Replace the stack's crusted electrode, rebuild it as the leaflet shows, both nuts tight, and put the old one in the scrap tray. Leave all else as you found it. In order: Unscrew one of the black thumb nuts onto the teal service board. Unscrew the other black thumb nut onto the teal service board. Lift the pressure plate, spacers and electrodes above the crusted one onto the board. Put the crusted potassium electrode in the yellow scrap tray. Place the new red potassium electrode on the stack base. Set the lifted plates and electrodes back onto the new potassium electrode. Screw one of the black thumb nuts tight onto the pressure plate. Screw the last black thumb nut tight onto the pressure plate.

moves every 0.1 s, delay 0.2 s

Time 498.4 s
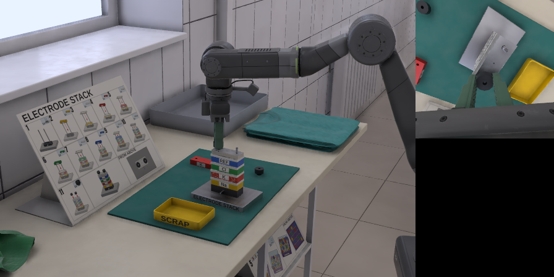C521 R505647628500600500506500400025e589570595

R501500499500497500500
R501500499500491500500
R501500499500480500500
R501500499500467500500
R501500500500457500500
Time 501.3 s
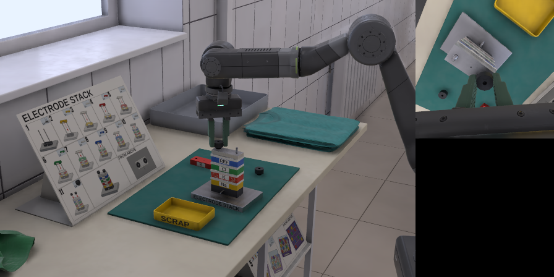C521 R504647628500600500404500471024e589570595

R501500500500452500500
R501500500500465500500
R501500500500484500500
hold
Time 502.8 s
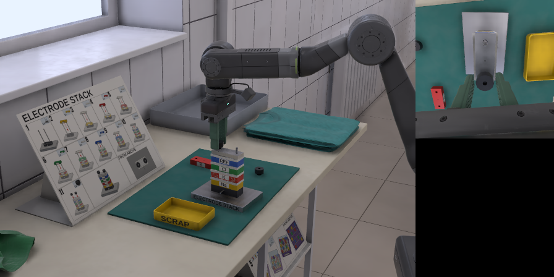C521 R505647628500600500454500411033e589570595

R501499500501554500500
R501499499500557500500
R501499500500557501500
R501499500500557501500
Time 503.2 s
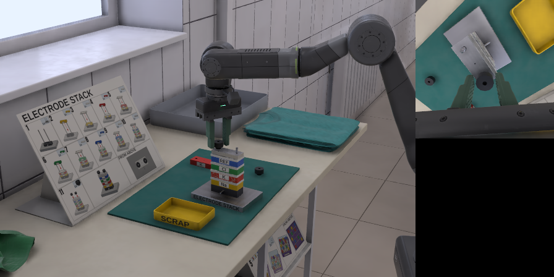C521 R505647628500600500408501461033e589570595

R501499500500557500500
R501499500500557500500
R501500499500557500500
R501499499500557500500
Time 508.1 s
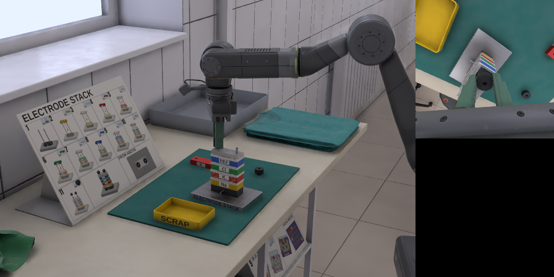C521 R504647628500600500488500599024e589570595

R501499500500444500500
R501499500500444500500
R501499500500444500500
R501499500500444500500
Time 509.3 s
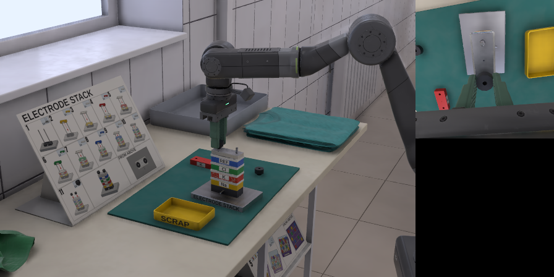C521 R504647628500600500453500412024e589570595

hold
R501499500500500500510
R501499500500500500509
hold
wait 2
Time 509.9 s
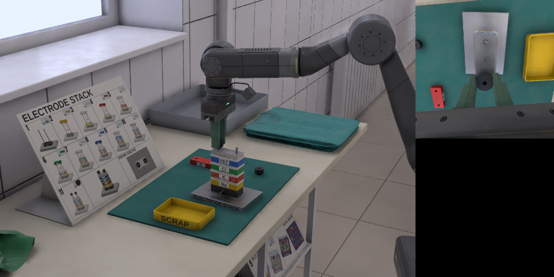C521 R504647628500600500456500410024e589570595

hold
R501499499500504500500
R501499499500520500500
R501499500500537500500
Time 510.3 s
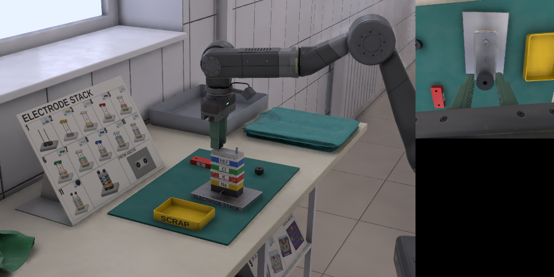C521 R504647628500600500455500411033e589570595

R501500500500549500500
R501500500500555500500
R501499499500556500500
R501499499500557500500
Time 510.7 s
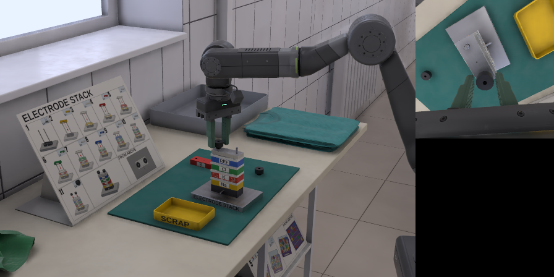C521 R504647628500600500413500451033e589570595

R501499500500557500500
R501499500500557500500
R501499500500557500500
R501499499500557500500
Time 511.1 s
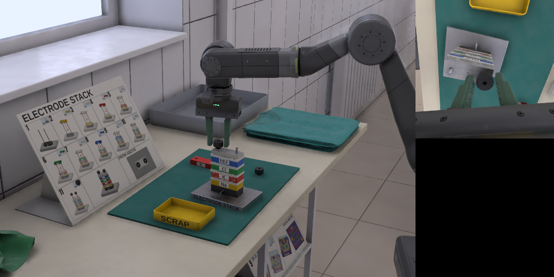C521 R504647628500600500403500525033e589570595

R501499499500557500500
R501500500500557500500
R501500500500557500500
R501499500500557500500
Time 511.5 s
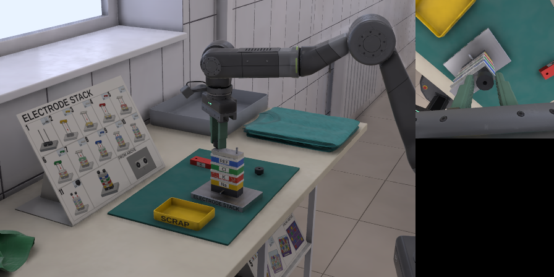C521 R504647628500600500457500590033e589570595

R501499499500557500500
R501499499500557500500
R501499500500557500500
R501499500500557500500
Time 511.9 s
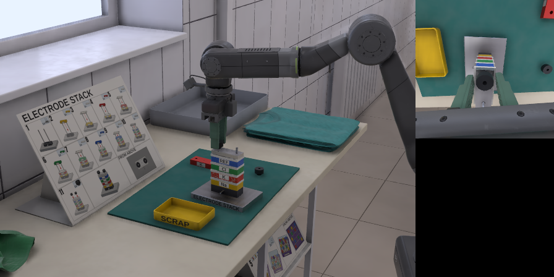C521 R504647628500600500551500586033e589570595

R501500500500557500500
R501500500500557501500
R501499500500557501500
R501498499500557500500
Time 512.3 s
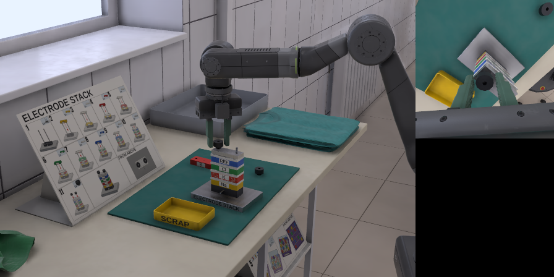C521 R504647628500600500599500516033e589570595

R501499499500557500500
R501500500500556500500
R501499500500552500500
R501499500500544500500
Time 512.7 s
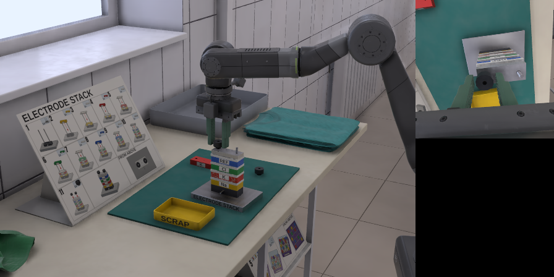C521 R504647628500600500576500435033e589570595

R501499499500526500500
R501499499500509500500
hold
hold
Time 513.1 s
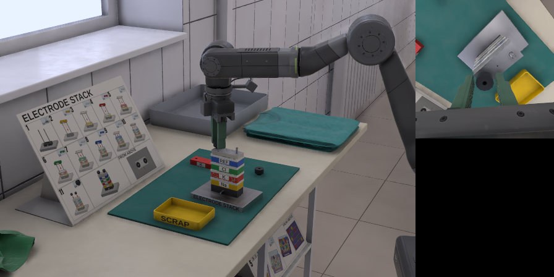C521 R505647628501600500532500405033e589570595

R501500500501500501494
hold
R501499500
hold
R501499500500500500494
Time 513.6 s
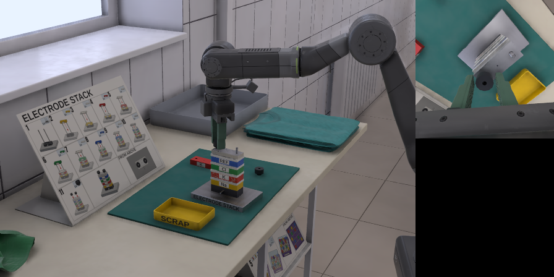C521 R504647628500600501532501405033e589570595

hold
R501499500500500500494
hold
R501499500500499500500
R501499500500494500500
R501499500500486500500
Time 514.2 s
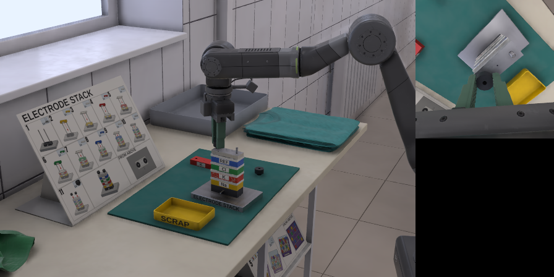C521 R504647628500600501532501405025e589570595

R501499500500473500500
R501499500500461500500
R501499500500452500500
R501499500500446499500
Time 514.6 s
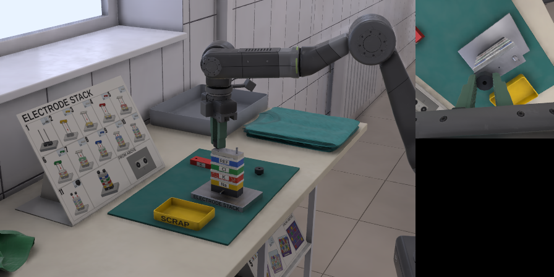C521 R504647628500600500553501415024e589570595

R501499500500444499500
R501499500500444500500
R501499500500444500500
R501499500500444500500
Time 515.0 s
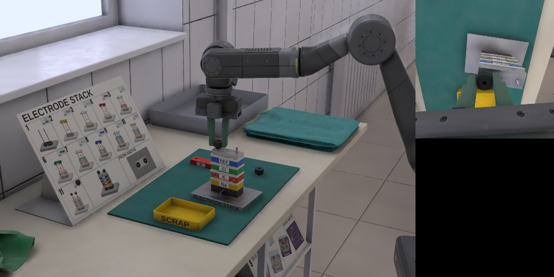C521 R504647628500600500597500478024e589570595

R501499500500444500500
R501499500501444500500
R500499500501445500500
R500499500501445500500
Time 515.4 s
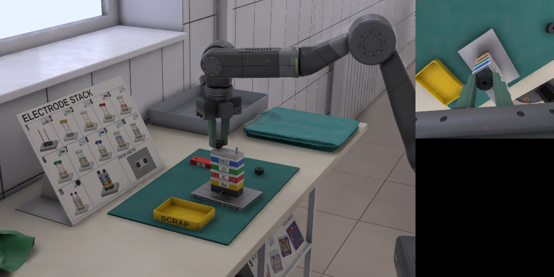C521 R504647628500600500581500559024e589570595

R500499500501444500500
R500499500501444500500
R500499500501444500500
R500499500501444500500
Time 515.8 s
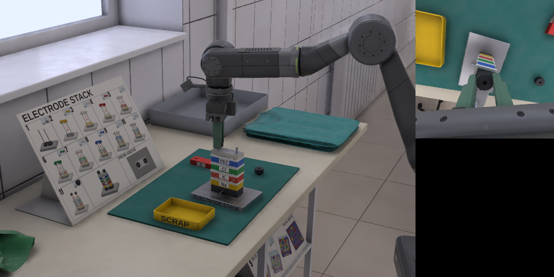C521 R505647628500600500509500600024e589570595

R500499500501444500500
R500499499500444500500
R500499499500444500500
R501499499501444500500
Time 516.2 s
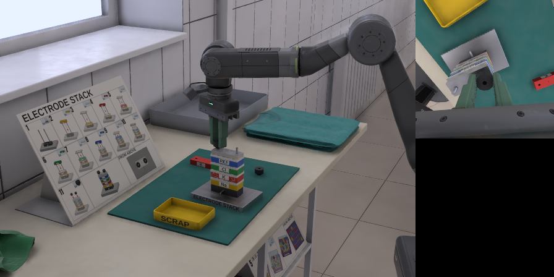C521 R505647628500600500431500572024e589570595

R501499499500444500500
R501499499500444500500
R501499499500444500500
R501499499500445500500
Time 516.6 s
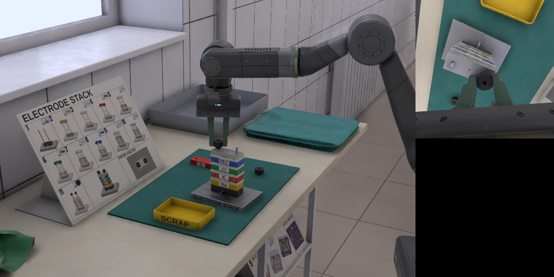C521 R504647628500600500400500495024e589570595

R501499499500449500500
R501499499500456500500
R501499499500473500500
hold
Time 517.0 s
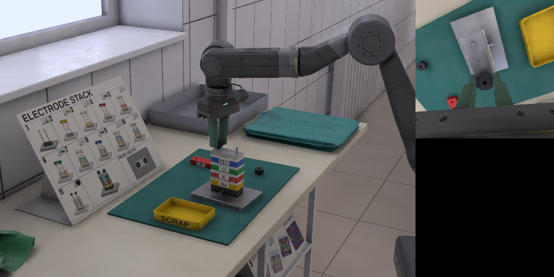C521 R504647628500600500429500429024e589570595

hold
hold
R501499499500500500510
R501499499500500500509
hold
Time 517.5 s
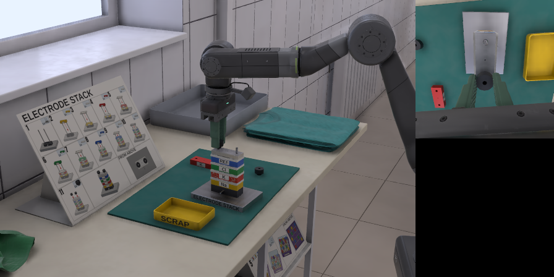C521 R504647628500600500456500410024e589570595

hold
hold
hold
R501500500500510500500
R501499500500527500500
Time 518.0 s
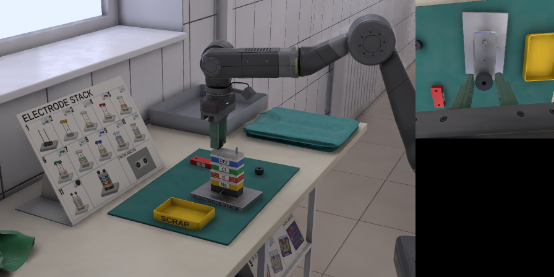C521 R504647628500600500456500410033e589570595

R501499500500541501500
R501499500500549501500
R501499500500553500500
R501500500500553500500
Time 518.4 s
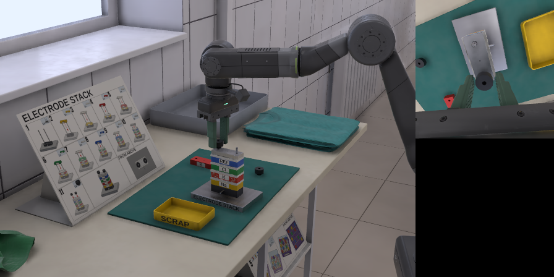C521 R504647628500600500427500432033e589570595

R501500500500553500500
R501499499500554500500
R501499499500554500500
R501499500500553500500
